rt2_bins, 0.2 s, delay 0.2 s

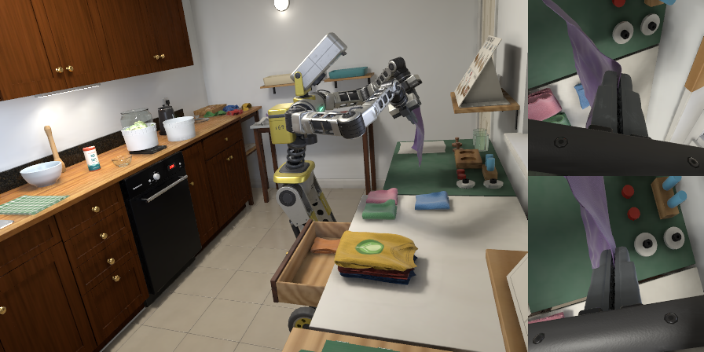R 512 -42 1114, 42 50 -76, 90 -12 41, 2. L 533 159 1149, 42 -30 -86, 81 -31 50, 2. Base. Camera 478 -1814 1501, -34 89 -31, 94 31 -14

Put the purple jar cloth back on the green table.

0 129 128 130 117 127 125 255 128 130 124 122 131 137 255 128 128 128
